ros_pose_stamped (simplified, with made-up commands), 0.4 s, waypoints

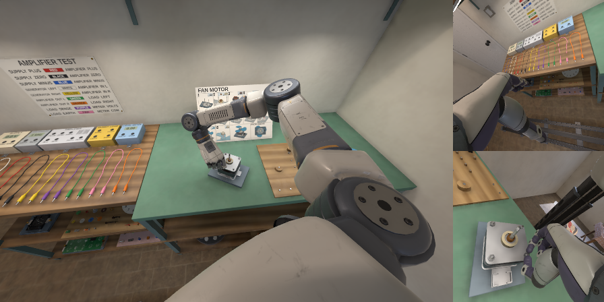R 466 -262 82, -3 -10 -99, -100 2 3, 0, tips 17 35 107, 20 56 108, 7 45 63, -10 43 56, -22 42 51. L 380 400 386, 0 0 -100, -100 0 0, 96, tips 15 12 123, 21 -106 124, 4 -106 125, -13 -107 122, -28 -104 102. Base. Camera 114 -47 612, 55 -40 -73, -59 -81 0
right_pose: {position: {x: 0.4660, y: -0.2622, z: 0.0817}, orientation: {x: 0.700, y: -0.712, z: 0.024, w: 0.045}}
right_gripper: {position: 0.0001}
right_thumb: {thumb_x: 0.0169, thumb_y: 0.0351, thumb_z: 0.1070}
right_index: {index_x: 0.0196, index_y: 0.0557, index_z: 0.1084}
right_middle: {middle_x: 0.0068, middle_y: 0.0447, middle_z: 0.0627}
right_ring: {ring_x: -0.0098, ring_y: 0.0428, ring_z: 0.0560}
right_little: {little_x: -0.0218, little_y: 0.0416, little_z: 0.0507}
left_pose: {position: {x: 0.3799, y: 0.4004, z: 0.3859}, orientation: {x: 0.707, y: -0.707, z: 0.000, w: 0.000}}
left_gripper: {position: 0.0960}
left_thumb: {thumb_x: 0.0151, thumb_y: 0.0120, thumb_z: 0.1231}
left_index: {index_x: 0.0211, index_y: -0.1057, index_z: 0.1242}
left_middle: {middle_x: 0.0040, middle_y: -0.1062, middle_z: 0.1253}
left_ring: {ring_x: -0.0125, ring_y: -0.1069, ring_z: 0.1215}
left_little: {little_x: -0.0281, little_y: -0.1044, little_z: 0.1022}
base: {forward: 0.0000, left: 0.0000, turn_left: 0.000}

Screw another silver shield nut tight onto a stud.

right_pose: {position: {x: 0.4665, y: -0.2626, z: 0.0805}, orientation: {x: 0.700, y: -0.713, z: 0.024, w: 0.046}}
right_gripper: {position: 0.0086}
right_thumb: {thumb_x: 0.0157, thumb_y: 0.0296, thumb_z: 0.1074}
right_index: {index_x: 0.0185, index_y: 0.0618, index_z: 0.1082}
right_middle: {middle_x: 0.0068, middle_y: 0.0447, middle_z: 0.0636}
right_ring: {ring_x: -0.0099, ring_y: 0.0426, ring_z: 0.0559}
right_little: {little_x: -0.0214, little_y: 0.0416, little_z: 0.0506}
left_pose: {position: {x: 0.3805, y: 0.4002, z: 0.3858}, orientation: {x: 0.707, y: -0.707, z: 0.000, w: 0.000}}
base: {forward: 0.0000, left: 0.0001, turn_left: 0.000}
